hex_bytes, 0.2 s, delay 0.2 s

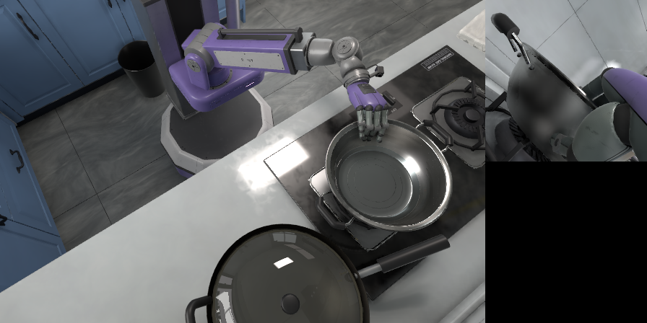R 307 678 379, 6 69 -72, 20 -72 -67, 5, tips 16 38 121, 22 67 122, 5 49 121, -12 54 118, -26 69 108. Camera 1574, -3 91 42, 100 3 0

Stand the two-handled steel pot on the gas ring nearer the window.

800800800800800800EC18007BA81980081380680080E80780081680180080D800
